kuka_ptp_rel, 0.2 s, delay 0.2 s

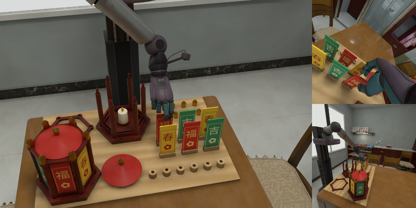R joints 29 84 49 98 39 -46 -76, 582 87 965, 0 0 -100, 100 -1 0, 29, tips 14 25 125, 24 68 125, 7 69 125, -10 40 66, -21 39 59. Torso joints 955. Base. Camera 1427 -115 1756, -74 15 -65, 19 98 0

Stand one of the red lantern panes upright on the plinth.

PTP_REL {A1 0.05, A2 -0.13, A3 0.03, A4 0.07, A5 0.11, A6 0.03, A7 -0.07}
GRIP(28.9)
SET_torso({t1 -1.3})
